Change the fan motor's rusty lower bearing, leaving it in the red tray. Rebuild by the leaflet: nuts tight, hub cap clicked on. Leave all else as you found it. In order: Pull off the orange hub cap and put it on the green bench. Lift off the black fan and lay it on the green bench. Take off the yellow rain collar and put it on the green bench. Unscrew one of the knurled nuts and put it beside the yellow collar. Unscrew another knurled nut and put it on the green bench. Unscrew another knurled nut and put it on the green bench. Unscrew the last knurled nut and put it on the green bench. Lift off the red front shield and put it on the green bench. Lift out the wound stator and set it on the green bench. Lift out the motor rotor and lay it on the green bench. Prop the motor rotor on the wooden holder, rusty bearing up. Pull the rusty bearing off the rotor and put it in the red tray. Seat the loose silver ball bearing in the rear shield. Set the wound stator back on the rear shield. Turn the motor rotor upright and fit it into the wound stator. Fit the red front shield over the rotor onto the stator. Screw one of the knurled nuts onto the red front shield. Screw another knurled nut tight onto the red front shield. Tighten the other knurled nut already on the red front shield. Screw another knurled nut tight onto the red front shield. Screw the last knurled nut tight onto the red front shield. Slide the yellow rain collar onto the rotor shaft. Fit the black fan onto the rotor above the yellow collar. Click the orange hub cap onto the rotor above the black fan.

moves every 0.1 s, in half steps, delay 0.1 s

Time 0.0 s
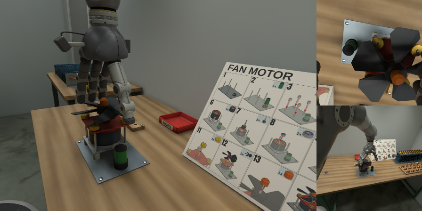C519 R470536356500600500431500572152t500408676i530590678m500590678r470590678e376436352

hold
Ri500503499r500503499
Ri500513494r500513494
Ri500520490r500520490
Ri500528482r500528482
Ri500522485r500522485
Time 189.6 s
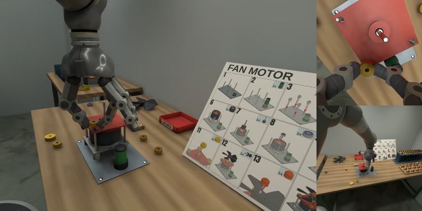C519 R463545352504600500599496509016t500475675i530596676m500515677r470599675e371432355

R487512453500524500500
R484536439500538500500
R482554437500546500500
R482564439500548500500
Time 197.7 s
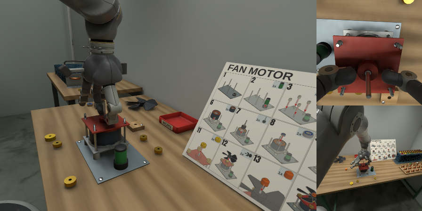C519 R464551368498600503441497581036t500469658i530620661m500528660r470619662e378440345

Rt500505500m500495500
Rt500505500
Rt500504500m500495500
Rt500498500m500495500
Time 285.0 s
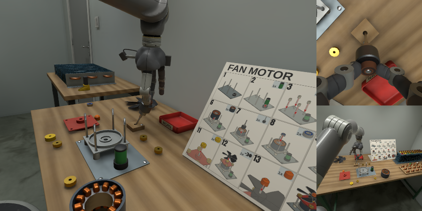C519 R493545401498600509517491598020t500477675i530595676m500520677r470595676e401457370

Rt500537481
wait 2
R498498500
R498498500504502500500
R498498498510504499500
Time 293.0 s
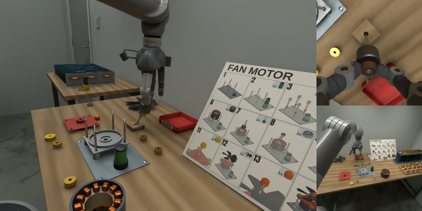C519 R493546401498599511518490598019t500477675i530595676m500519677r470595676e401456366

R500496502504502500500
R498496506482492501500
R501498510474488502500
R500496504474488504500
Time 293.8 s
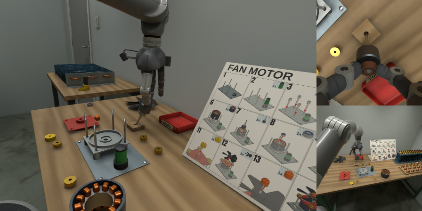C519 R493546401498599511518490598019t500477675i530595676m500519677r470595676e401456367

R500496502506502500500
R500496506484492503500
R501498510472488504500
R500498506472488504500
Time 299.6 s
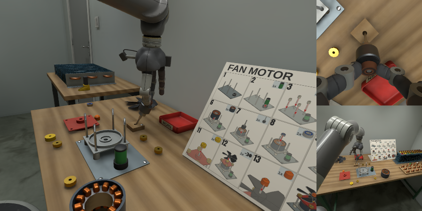C519 R493546401498599510517490598019t500477675i530595677m500520677r470595676e402457368

hold
R500496500498500500500t500536481m500446461
R500494500500500500500
R500494498514506497500
R500494494522510497500
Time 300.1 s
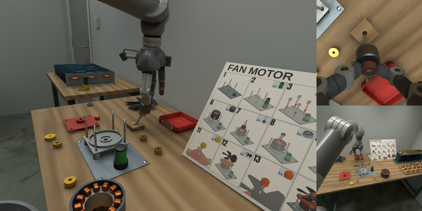C519 R493545401499599516520485597019t500477675i530595677m500520677r470595676e401457366

R500494496504502500500
R500496506480490503500
R501498512468486504500
R500498506470488504500
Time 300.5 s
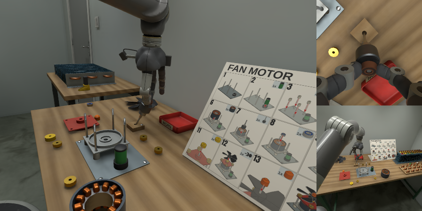C519 R493545402497600502514498599019t500477675i530595677m500520677r470595676e402458371

R500496498494498500500
R500496494520508497500
R497496488532514496500
R498496494532514496500
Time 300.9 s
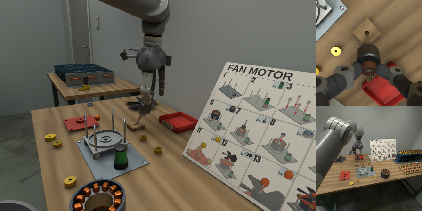C519 R493545400498599513518488598019t500477675i530595677m500520677r470595676e401457366

R500496502508504499500
R500496506480490501500
R501498512466484504500
R500498506468486504500
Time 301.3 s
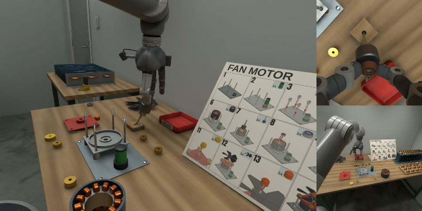C519 R493545402496600502513498599019t500477675i530595677m500520677r470595676e402458371

R500496498492498501500
R500496494520510497500
R497496490534516496500
R500496494532514496500
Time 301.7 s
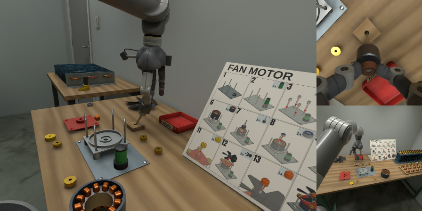C519 R493545400499599516520485597019t500477675i530595677m500520677r470595676e401457367

R500496502508502499500
R500496506480490503500
R501498510466484504500
R500496506466486504500
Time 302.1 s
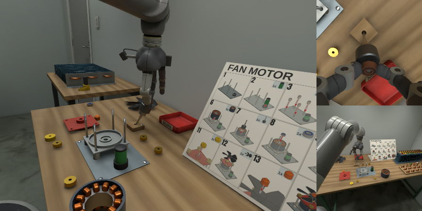C519 R494545402497600505514495599019t500477675i530595677m500520677r470595676e402458371

R500496498492498501500
R498496494522510497500
R497496488536516494500
R500496494532514496500
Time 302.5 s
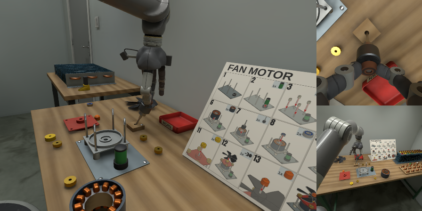C519 R494545400499599513519487597019t500477675i530595677m500520677r470595676e401457366

R500496502506502500500
R500496506478490503500
R501496510466484504500
R501498508468486504500
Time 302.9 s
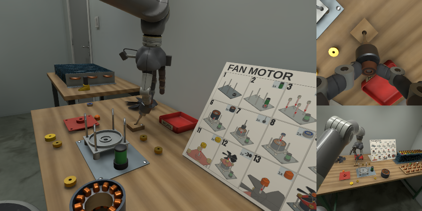C519 R494545402497600505514496599019t500477675i530595677m500520677r470595676e402458371

R500496498492498501500
R498496494520510497500
R497496488536516496500
R499496492534516496500e485488431
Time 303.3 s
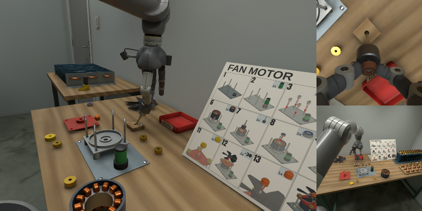C519 R494545400499599516520484597019t500477675i530595677m500520677r470595676e401457367

R500496500508502497500
R500496506478490501500
R501498514464484504500
R501498508466484504500
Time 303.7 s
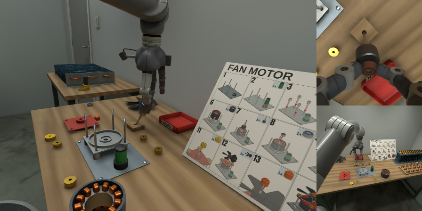C519 R494545402497600505515496599019t500477675i530595677m500520677r470595676e402458370

R500496498492496501500
R500496494522512497500
R497496488536518496500
R497496492534514496500
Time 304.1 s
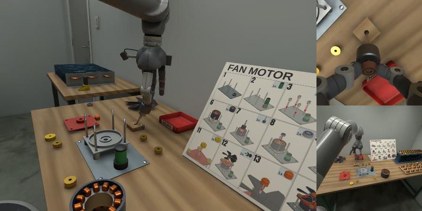C519 R494545400499599516520484597019t500477675i530595677m500520677r470595676e401457366

R498494502508502499500
R500496506478490503500
R503498512464484504500
R500498506464484504500
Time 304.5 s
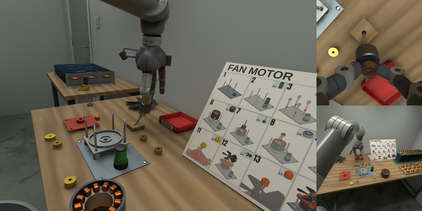C519 R494545402497600505515496599019t500477675i530595677m500520677r470595676e402458371

R500496498492496501500
R500496494522510497500
R499496488538518496500
R498496494536516496500
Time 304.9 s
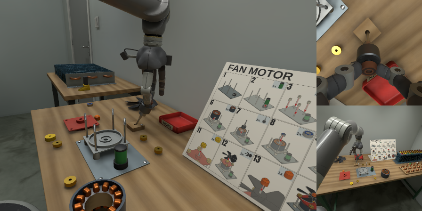C519 R494545400498599513519487597019t500477675i530595677m500520677r470595676e401457366

R498496502508502499500
R500496506478490503500
R501498512462484504500
R500498506464484504500
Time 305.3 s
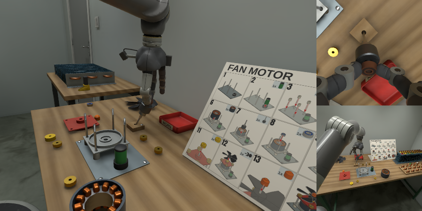C519 R494545402497600505514496599019t500477675i530595677m500520677r470595676e402458371

R500496500492498501500
R500496494522512497500
R499494488538516494500
R498496494536516496500
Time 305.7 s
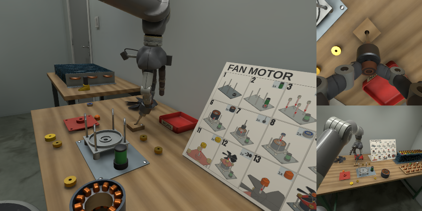C519 R494545401499599513519487597019t500477675i530595677m500520677r470595676e401457366

R498496500508504499500
R500496506478488503500
R501498512462482504500
R501498508462484504500
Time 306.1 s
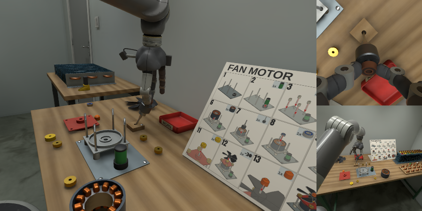C519 R494545402496600501513500599019t500477675i530595677m500520677r470595676e402458371

R500496500492498501500
R500496494522510497500
R499494488522510497500e491490454
Re497498478
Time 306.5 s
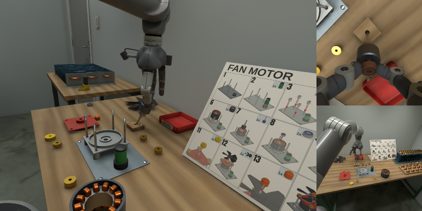C519 R494545400498600508517492598019t500477675i530595677m500520677r470595676e402458369

hold
hold
hold
hold
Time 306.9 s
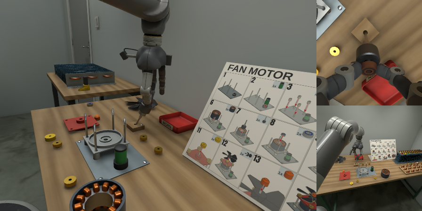C519 R494545401498600509517492598019t500477675i530595677m500520677r470595676e402458368

hold
R500496500502500500500
R500498496518508497500
R498498494532514496500
R498494496508504499500
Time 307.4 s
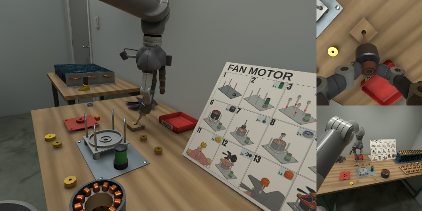C519 R494545401500598521522480596019t500477675i530595677m500520677r470595676e400456362

R500496506472488504500
R501498518456480505500
R501498508458482505500
R500496498492496501500
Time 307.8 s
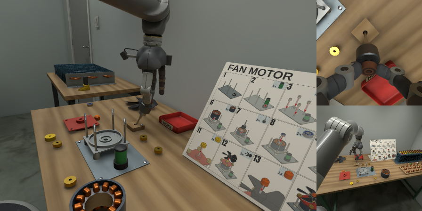C519 R494545402496600499512501599019t500477675i530595677m500520677r470595676e403460375

R500498494528512496500
R499494486544520495500
R497494492542518495500
R498496502508504497500
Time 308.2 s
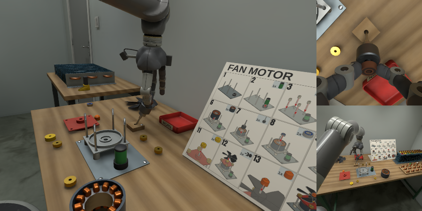C519 R494545400500598521522480596019t500477675i530595677m500520677r470595676e400456362

R500496506472488504500
R501496516456480507500
R501498510458482505500
R500496498492496501500
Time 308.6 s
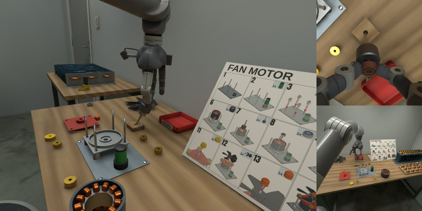C519 R494545402496600499512501599019t500477675i530595677m500520677r470595676e403460375

R499496492528512496500
R499496484544522493500
R497496492542520495500
R498494504510504499500
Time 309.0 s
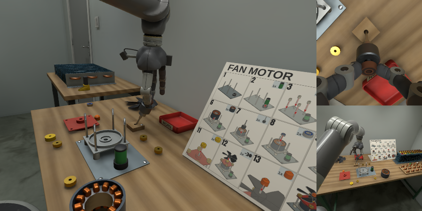C519 R494545400500598521522480595019t500477675i530595677m500520677r470595676e400456362

R500496506472486504500
R501498514454478505500
R501498510456482505500
R500494498490498501500
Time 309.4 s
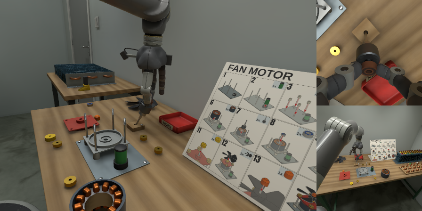C519 R494545402496600495511505599019t500477675i530595677m500520677r470595676e403460376

R499496492528512496500e490486441
R499496486546520493500
R499496492544520495500
R498494502510504499500
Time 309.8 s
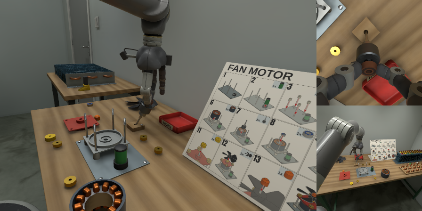C519 R494545400499598518521483596019t500477675i530595677m500520677r470595676e400457361

R500494506472486504500
R501498514454478505500
R501498510456482505500
R500496498490498501500
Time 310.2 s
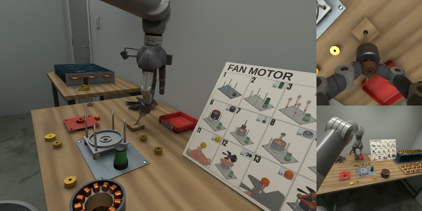C519 R494545402496600496511505599019t500477675i530595677m500520677r470595676e404460375

R499496492528514496500
R499494484546520493500
R497494492544518493500
R498494502510504499500
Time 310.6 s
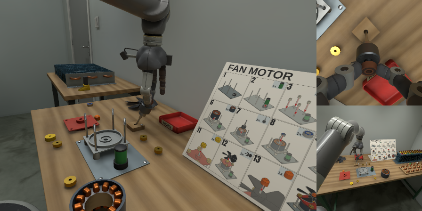C519 R494545400500598518521483596019t500477675i530595677m500520677r470595676e400456361

R500494506472488504500
R503498514452480507500
R501498510454480505500
R500496500490496501500
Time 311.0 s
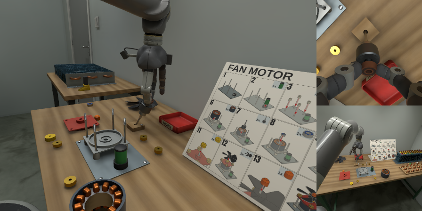C519 R494544402496600499512502599019t500477675i530595677m500520677r470595676e404460376

R497496492530514496500
R499494484548522493500
R499496490544520493500
R500494502510504499500
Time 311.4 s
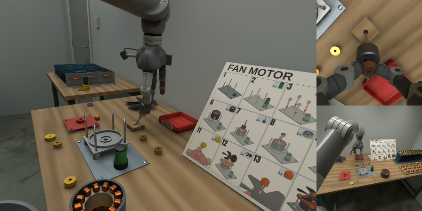C519 R494544400501598521522479595019t500477675i530595677m500520677r470595676e400456361

R501496508472486504500
R501498514452478507500
R499498510454480505500
R500496500490496501500
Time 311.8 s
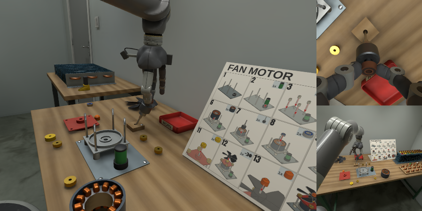C519 R494544402496600499512502599019t500477675i530595677m500520677r470595676e404460376

R499496492530514496500
R499494484548522493500e480480403
R497494490544520495500e478486409
R500494502510504499500
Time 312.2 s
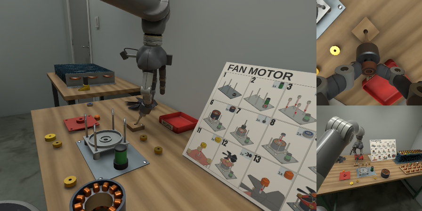C519 R494544400500598518521483596019t500477675i530595677m500520677r470595676e400457360

R501496508472486504500
R501498514452478505500
R501496508454480505500
R500496498490498501500
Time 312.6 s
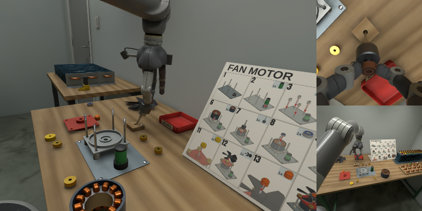C519 R494544402496600499511502599019t500477675i530595677m500520677r470595676e404460375

R499498492530514496500
R499494484548522493500
R497494492546520495500
R498496502510504499500
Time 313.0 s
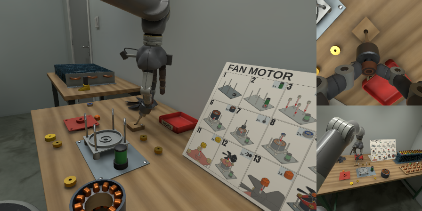C519 R494544400500598518521482596019t500477675i530595677m500520677r470595676e400457360

R500496506470486504500
R501496516450478505500
R501496512452480505500
R500496500490496501500
